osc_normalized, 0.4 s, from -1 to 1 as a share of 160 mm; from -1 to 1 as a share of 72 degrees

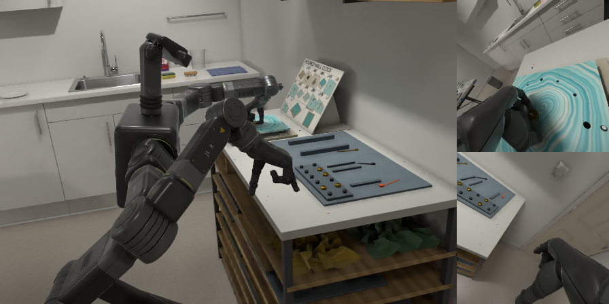R 340 -338 186, 0 1 -100, 100 0 0, 65, tips 15 -9 124, 15 99 126, 7 44 74, -10 40 66, -21 39 60. L 425 649 36, 0 0 -100, 69 -72 -1, 10, tips 17 -29 106, 18 -63 108, 7 -44 70, -10 -40 62, -21 -39 56. Base. Camera 181 -1267 645, 5 93 -36, 99 -9 -7

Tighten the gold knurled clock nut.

[-0.003, 0.000, 0.001, 0.000, 0.000, 0.000, -0.35, 0.000, 0.000, 0.000, 0.000, 0.000, 0.000, 0.000, 0.000, 0.000, 0.000, 0.000, 0.000, 0.000, 0.000, 0.000, 0.000, 0.010, 0.004, -0.003, -0.005, -0.539, 1.00, 0.000, 0.005, 0.006, 0.003, -0.013, 0.006, 0.000, 0.000, -0.017, 0.001, 0.000, -0.015, -0.004, 0.001, -0.008, 0.000, 0.000, 0.000]
